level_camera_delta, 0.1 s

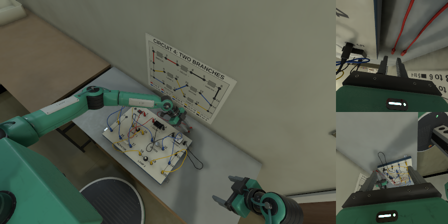R 250 643 77, -31 89 34, -74 0 -68, 90. L 168 858 434, 64 67 -37, 51 -1 86, 25. Base. Camera 898, 5 84 53, 100 -6 0

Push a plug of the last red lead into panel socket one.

R500500500 L499516499 B500500500
